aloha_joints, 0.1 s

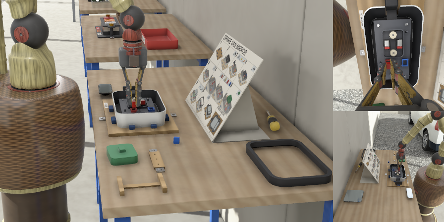R joints 45 -9 40 117 1 32 67, 292 -262 83, 0 0 -100, 92 -39 0, 11. Torso joints 229. Base. Camera -539 -1807 658, 50 80 -33, 85 -53 1
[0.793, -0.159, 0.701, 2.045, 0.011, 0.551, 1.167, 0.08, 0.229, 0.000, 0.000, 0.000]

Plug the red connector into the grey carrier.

[0.792, -0.150, 0.711, 2.043, 0.011, 0.536, 1.167, 0.00, 0.229, 0.000, 0.000, 0.000]
